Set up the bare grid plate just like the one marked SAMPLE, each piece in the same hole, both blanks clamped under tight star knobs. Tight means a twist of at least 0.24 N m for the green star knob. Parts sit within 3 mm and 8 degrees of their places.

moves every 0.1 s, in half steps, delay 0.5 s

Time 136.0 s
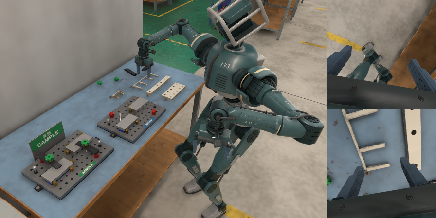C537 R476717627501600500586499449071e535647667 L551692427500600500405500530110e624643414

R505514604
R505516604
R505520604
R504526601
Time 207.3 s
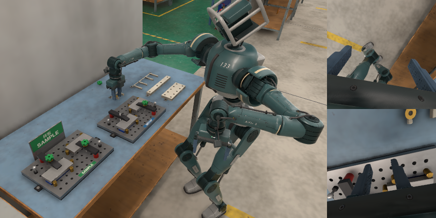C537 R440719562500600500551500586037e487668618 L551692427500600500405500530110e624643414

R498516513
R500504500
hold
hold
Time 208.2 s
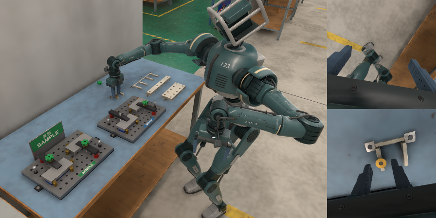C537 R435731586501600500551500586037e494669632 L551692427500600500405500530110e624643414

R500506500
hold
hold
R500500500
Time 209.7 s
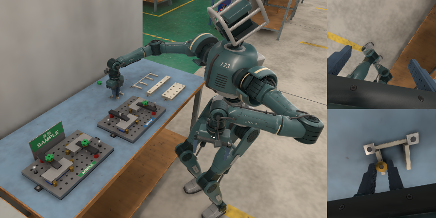C537 R435734586501600500551500586021e493670631 L551692427500600500405500530110e624643414

R521460410
R523466403
R522470401
R524472400
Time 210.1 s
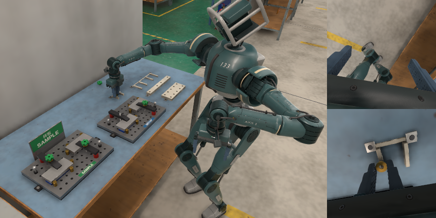C537 R435731585500600500551500586021e493669631 L551691427500600500405500530110e624643414

R525474402
R524476400
R523482398
R525490402
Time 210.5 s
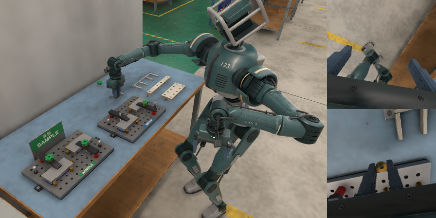C537 R439722566500600500551500586021e489669622 L551692427500600500405500530110e624643414

R524500411500498500500
R516508437
R506512470
R500510494
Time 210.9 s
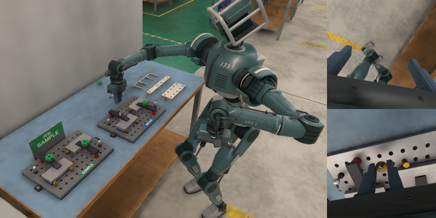C537 R445716544500600500551500586021e484668607 L551691427500600500405500530110e624643414

hold
R501502502
hold
hold
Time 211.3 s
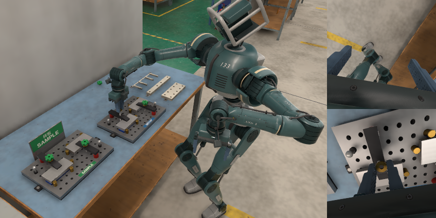C537 R449716526501600500551499586021e482668592 L551692427500600500405500530110e624643414

R498502501
hold
R500506500
R500508500
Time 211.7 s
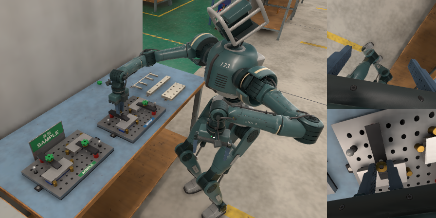C537 R449717525501600500551500586021e483669591 L551692427500600500405500530110e624643414

R500510500
R500510500
R500510500
R498510501
R500510500
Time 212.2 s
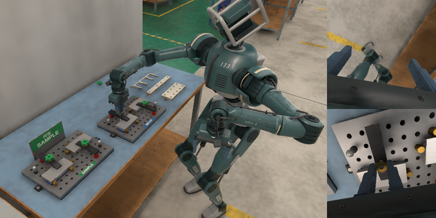C537 R449718525501600500551500586021e483669592 L551692427500600500405500530110e624643414

R500510500
R500508500
hold
hold
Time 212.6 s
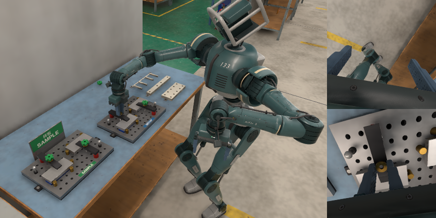C537 R449720525501600500551500586021e483670592 L551692427500600500405500530110e624643414

R500502500500500500510
R500500500500500500509
R500488500
R500472500
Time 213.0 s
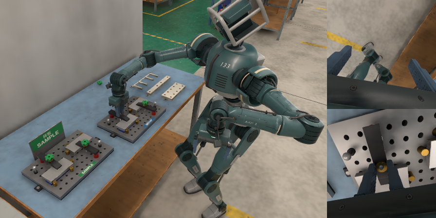C537 R449722525500600500551500586021e483671591 L551691427500600500405500530110e624643414

R500462500
R500466500
R500480500
hold
hold
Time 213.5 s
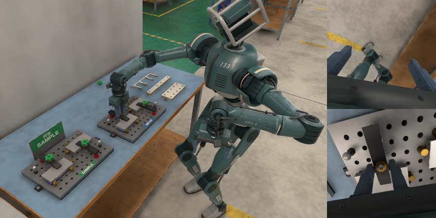C537 R449721525500600500551500586030e483670592 L551692427500600500405500530110e624643414

hold
B502501505
B508504518
B517509535
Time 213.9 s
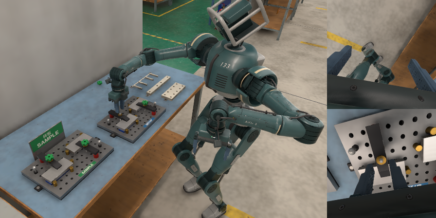C537 R449714525500600500551500586030e482667592 L551692427500600500405500530110e624643414

B525514550
B529517559
B530517562
B527516558
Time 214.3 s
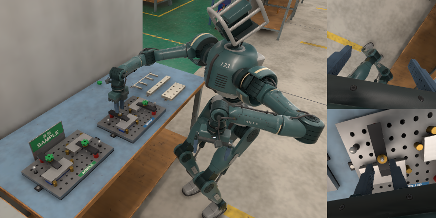C537 R449714523500600500550500587030e482667591 L552691426500600500404500529110e625643414

B522513548
B515508532
B507503514
hold
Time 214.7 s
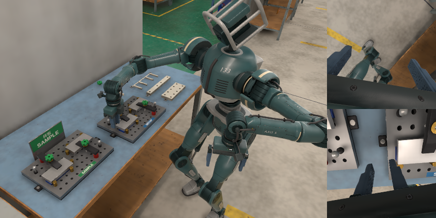C537 R448715489501600500536500593030e471667566 L565692410500600500401500514110e637643410

hold
hold
hold
hold
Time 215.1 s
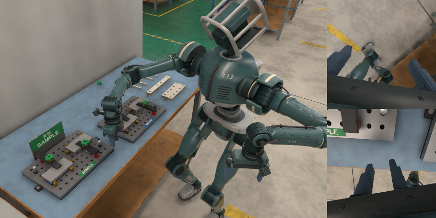C537 R451714462500600501523499597030e463667537 L577692398500600500400500501110e650643408

hold
R500490500500500500517
R498480505500502500500
R490466531500512500500
R482460562501522502500
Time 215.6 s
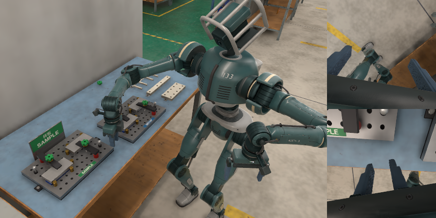C537 R451714463500600500523500597030e463667537 L577692399500600500400500501110e650643408

R475468585501530502500
R471482597503536501500
R468492602503538501500
R468496602503538501500
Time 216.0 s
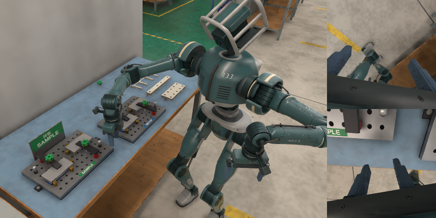C537 R450711464500600500525500597047e463666537 L577692399500600500400500501110e650643408

R468498602503536501500
R468500602501536502500
R468504602501538502500
R468504602501538502500
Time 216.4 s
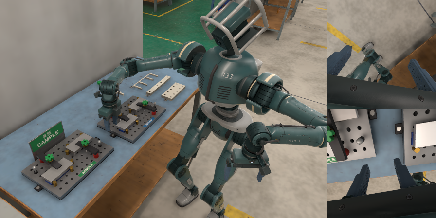C537 R445705483499600501548500588047e459664553 L577692399500600500400500501110e650643408

R468506602501538502500
R469508604501538504500
R468508602501538504500
R468508602501536502500
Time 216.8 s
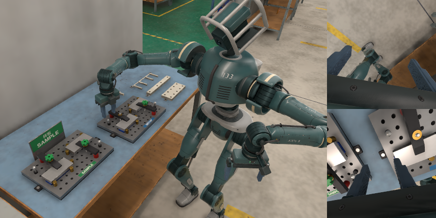C537 R438705506498600502570500571047e460663573 L577692399500600500400500501110e650643408

R468510602501536502500
R468510602501536504500
R470512602501538504500
R470514602499538504500
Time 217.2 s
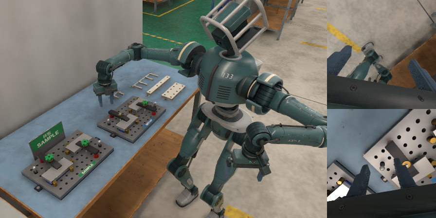C537 R431707529496600503588502548047e465660592 L577692399500600500400500501110e650643408

R468514602499536504500
R468514602499536504500
R468516602499536504500
R470516602499536504500
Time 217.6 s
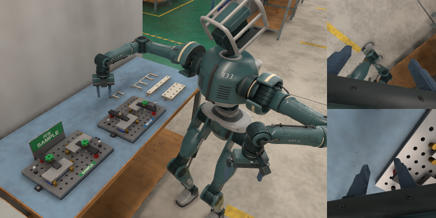C537 R424709552495600505598504521047e473655606 L577692399500600500400500501110e650643408

R470518602499536504500
R470520602499536504500
R470524600499536504500
R470526600499536504500
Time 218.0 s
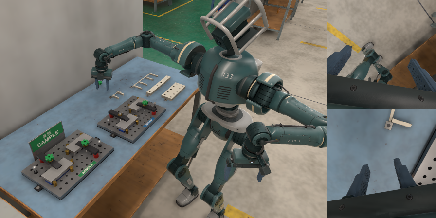C537 R417712574494600506600507493047e480650614 L577692399500600500400500501110e650643408

R471530597499536504500
R472534595499534504500
R474544583499530504500
R480548564499524504500
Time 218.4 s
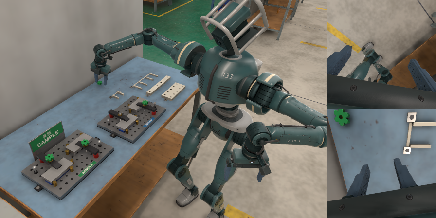C537 R411716597493599507593509466047e484647617 L577692399500600500400500501110e650643408

R489536534
R495518510501504502500
R500506500
hold
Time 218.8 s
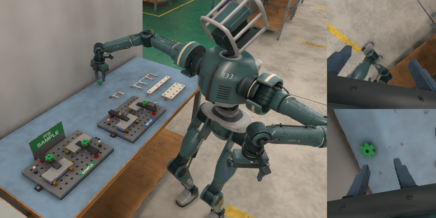C537 R404723618492599508581511442047e482649616 L577692399500600500400500501110e650643408

hold
hold
R496506501
R494512502
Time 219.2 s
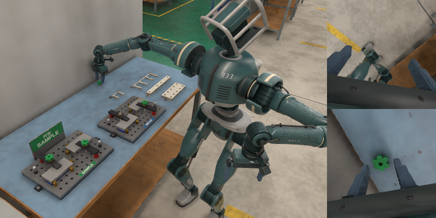C537 R402730624491599509575513435047e479654612 L577692399500600500400500501110e650643408

R494518500
R498522501
R500520500
R500514500
R500508500
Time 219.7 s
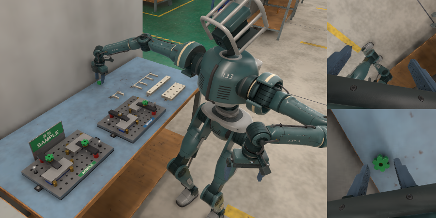C537 R402731625491599509575513435047e478654612 L577692399500600500400500501110e650643408

R500504500
R500502500
R500502500500498500500
hold
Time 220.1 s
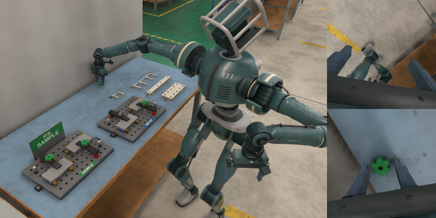C537 R401735625491599509575513435047e477656610 L577692399500600500400500501110e650643408

hold
R500500500500500500460
R500500500500500500460
R500500500500500500460
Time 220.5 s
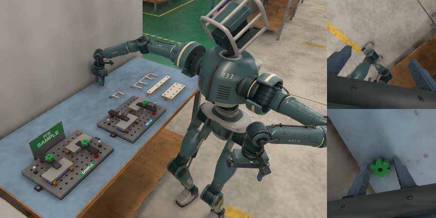C537 R401736625491599509575513435047e477657610 L577692399500600500400500501110e650643408

R499500498500500500467
hold
R507500495
R516500490
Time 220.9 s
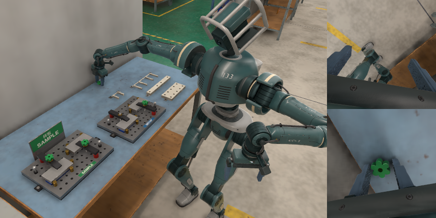C537 R401736625491599509576513436038e477657610 L577692399500600500400500501110e650643408

R523500488
R527500486
R523500488
R518500490
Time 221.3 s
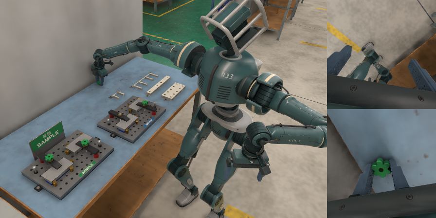C537 R401736624491599509576513436033e477657610 L577692399500600500400500501110e650643408

R509500495
R504500499
hold
hold
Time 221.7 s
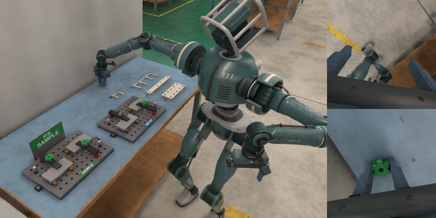C537 R406736622491599509576513436033e480652614 L577692399500600500400500501110e650643408

R500498500500500500515
R498494501
R498480501
R500470500500496500500
R505470496501480496500
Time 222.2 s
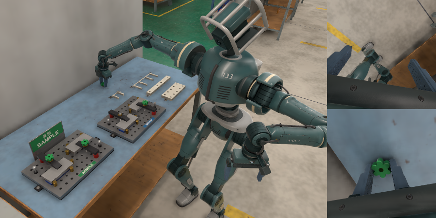C537 R408736621491599509576513436033e482650615 L577692399500600500400500501110e650643408

R511476494501460491500
R509484495499448492500
R506488498499444492500
R502492499499442490500
